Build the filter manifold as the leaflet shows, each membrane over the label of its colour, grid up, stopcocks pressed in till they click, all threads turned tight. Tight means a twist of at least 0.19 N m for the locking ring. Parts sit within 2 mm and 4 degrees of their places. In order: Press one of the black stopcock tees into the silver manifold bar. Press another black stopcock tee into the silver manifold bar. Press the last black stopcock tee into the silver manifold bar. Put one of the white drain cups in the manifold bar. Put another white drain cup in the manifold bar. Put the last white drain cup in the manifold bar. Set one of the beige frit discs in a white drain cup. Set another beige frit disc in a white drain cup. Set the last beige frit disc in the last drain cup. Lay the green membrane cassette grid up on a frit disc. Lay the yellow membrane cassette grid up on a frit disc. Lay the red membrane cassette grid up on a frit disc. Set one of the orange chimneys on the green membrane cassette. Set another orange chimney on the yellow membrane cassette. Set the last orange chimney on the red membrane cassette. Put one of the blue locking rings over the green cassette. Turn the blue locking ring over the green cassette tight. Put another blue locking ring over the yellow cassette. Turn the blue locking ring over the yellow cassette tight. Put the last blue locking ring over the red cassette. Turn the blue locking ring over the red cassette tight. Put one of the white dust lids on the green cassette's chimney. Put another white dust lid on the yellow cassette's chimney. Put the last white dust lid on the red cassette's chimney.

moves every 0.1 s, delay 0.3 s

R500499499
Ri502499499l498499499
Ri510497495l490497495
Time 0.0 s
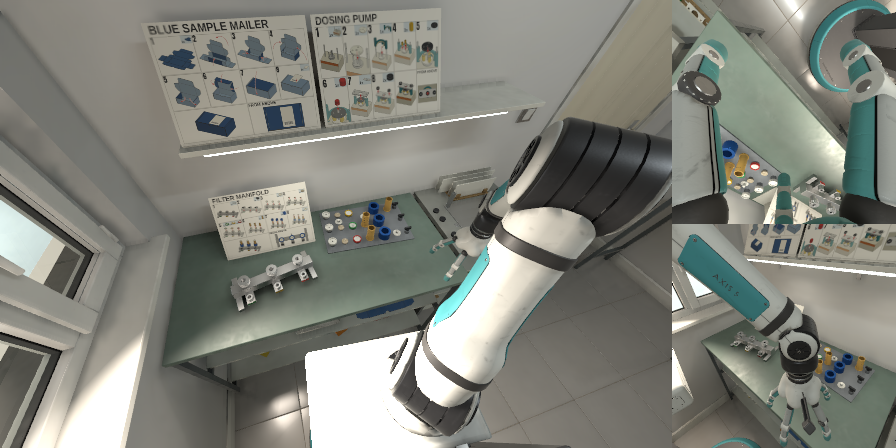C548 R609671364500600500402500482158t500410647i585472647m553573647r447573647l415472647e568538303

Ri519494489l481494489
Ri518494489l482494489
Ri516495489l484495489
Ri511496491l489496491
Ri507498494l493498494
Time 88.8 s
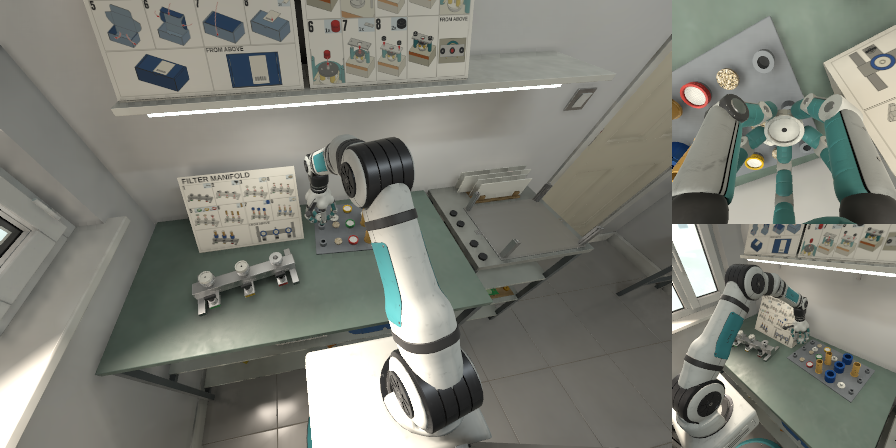C548 R490674413499600501467499595038t500475647i525492647m516522647r484523647l474492647e523559334

R470487457499488500500
R465487461499489500500
R462488465500490500500
R460488468500490500500
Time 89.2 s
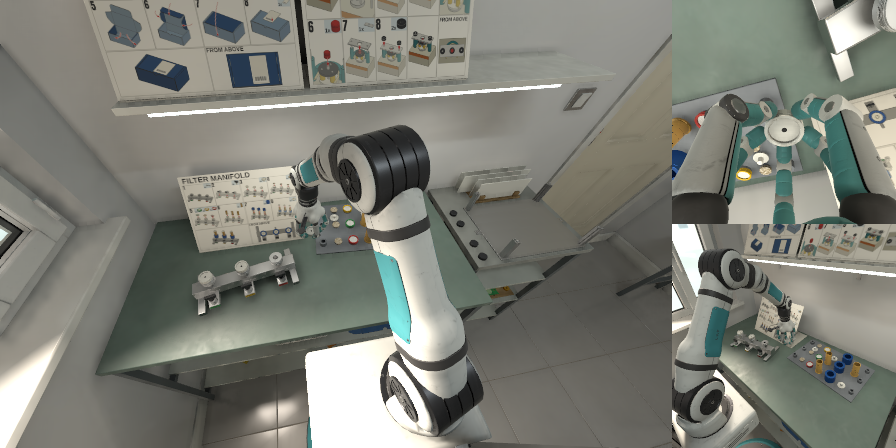C548 R482669392500600501452499588038t500475647i525492647m516522647r484523647l474492647e522548320

R460487472499490501500
R463488476499491501500
R471491482500494500500
R481494487500496500500
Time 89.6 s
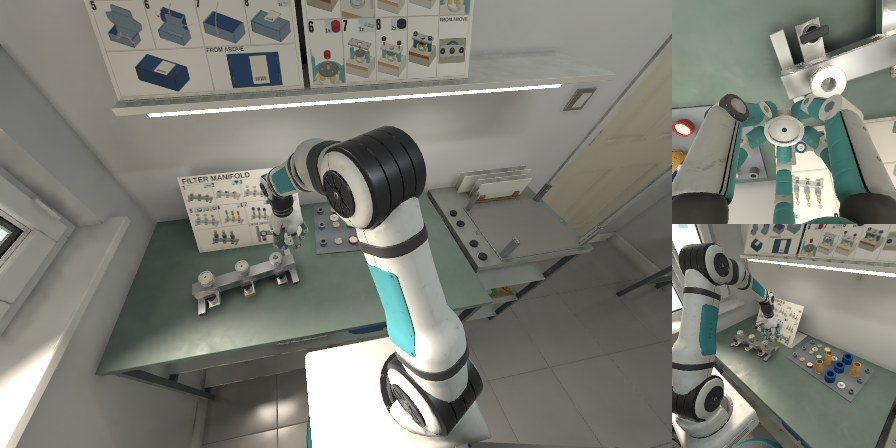C548 R462664376500600501437499578038t500475647i525492647m516522647r484523647l474492647e516544310

R491497493
R498498497
hold
hold
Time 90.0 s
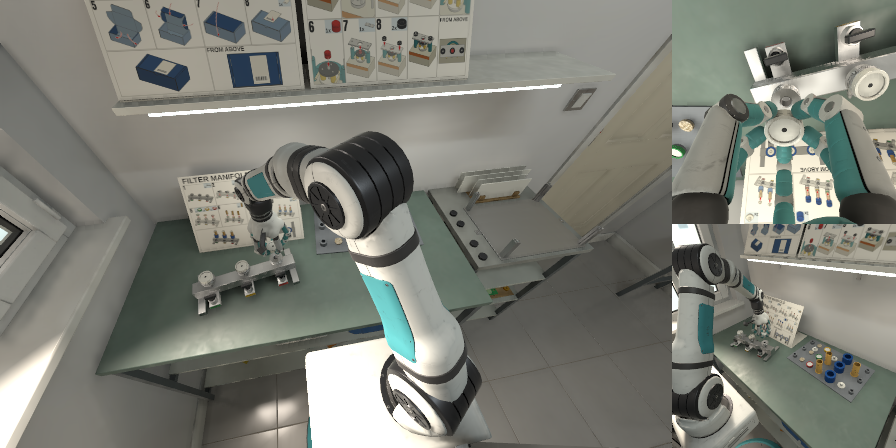C548 R453661371500600501432500573038t500475647i525492647m516522647r484523647l474492647e513544308

R502509500
R502518501
R501520501
R501515500
R501511499
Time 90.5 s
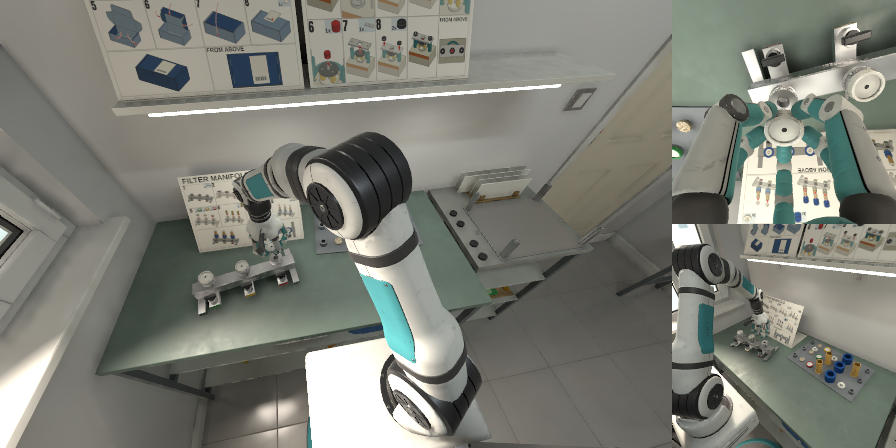C548 R453663371500600501432499573038t500475647i525492647m516522647r484523647l474492647e512544308

R501509499
R501509499
R501510500i493501496m494491495l508503496
R502509500
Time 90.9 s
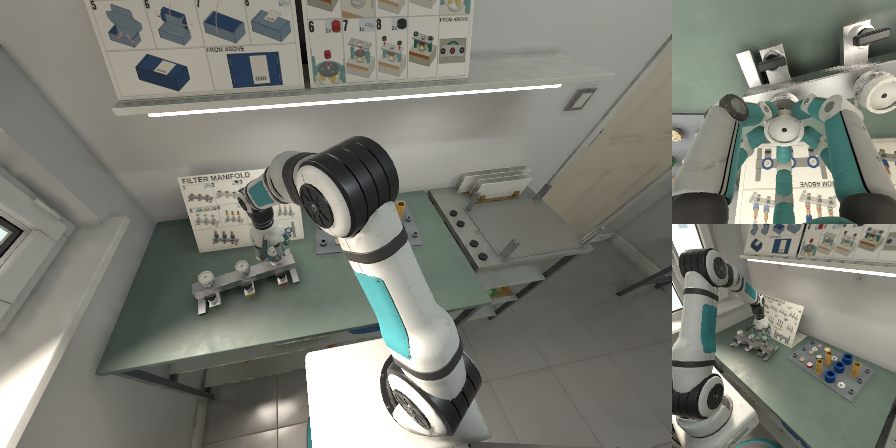C548 R453670371500600500432500573038t500475647i525492647m516522647r484523647l474492647e510547311

R502507499
hold
R501499499
hold
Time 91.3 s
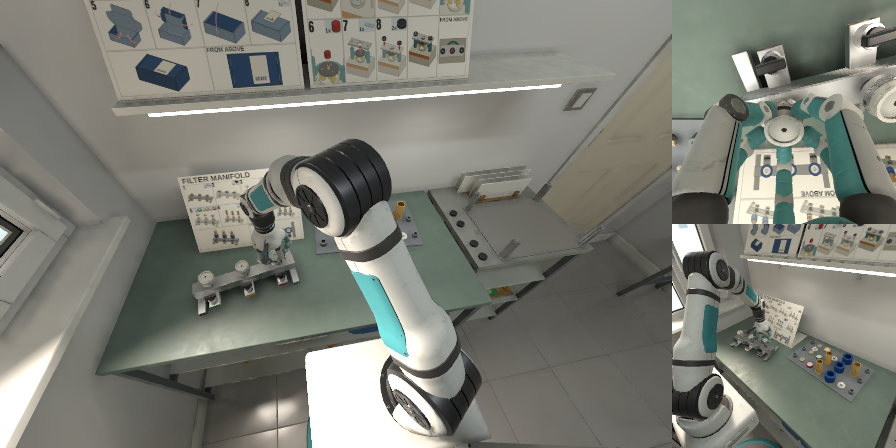C548 R453675371500600501432500573037t500475647i524492646m516522647r484523647l474492647e508549312

Ri493503498m494492496
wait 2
Rt500504498i497501498m497496498r503496498l504501498
Rt500499500i500500499m500499500r500499500l501500500
Ri501500500m500501500r500501500l499500500
Ri501500500m500501500r499501500
Rt500499500i501500500m500501500l499500500
Ri501499500m501501500r499501500l499500500
Rt500495500i504498500m503504500r497504500l496498500
Rt500494499i505498500m503504499l495498499
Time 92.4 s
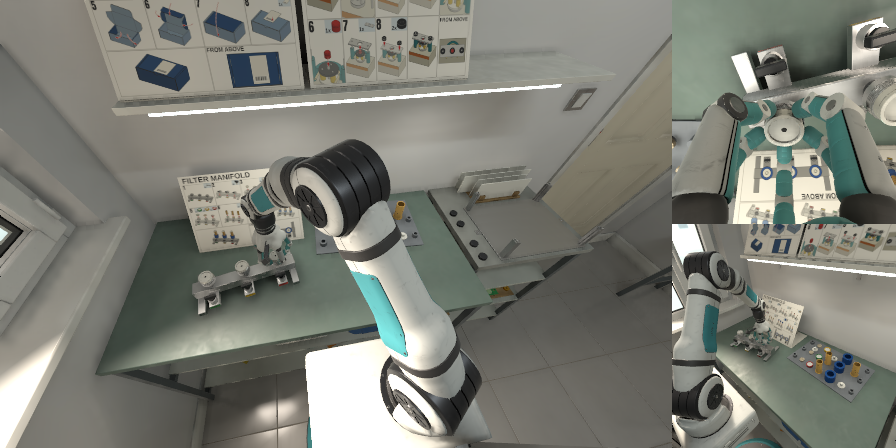C548 R453676371500600501432500573041t500473647i526491646m517523647r483524647l473492647e508549313

Rr498502499
Ri502500500l499499500
Rr500499500
hold
R501494499m500499500
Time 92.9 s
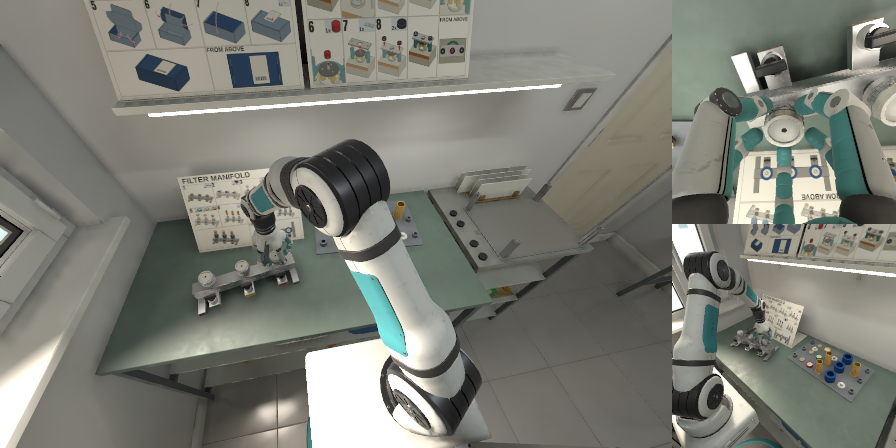C548 R453676371500600501432500573051t500467647i531490646m520527646r480527646l468490646e508549313

R501487499
R501482499
R501481499
R501487500
R501497500499500500500
